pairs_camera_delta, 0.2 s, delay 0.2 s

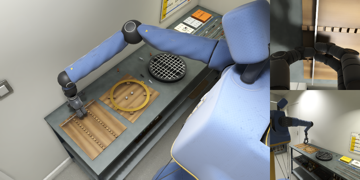R -372 150 1408, 0 62 79, 73 54 -42, 0, tips 0 -11 159, 15 8 160, -15 8 160. Camera 1233, 0 -62 -79

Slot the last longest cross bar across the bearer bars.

position x=+2 y=-22 z=-26 grip=+1 thumb thumb_x=+0 thumb_y=+7 thumb_z=-5 index index_x=+0 index_y=-7 index_z=-4 middle middle_x=+0 middle_y=-5 middle_z=-3
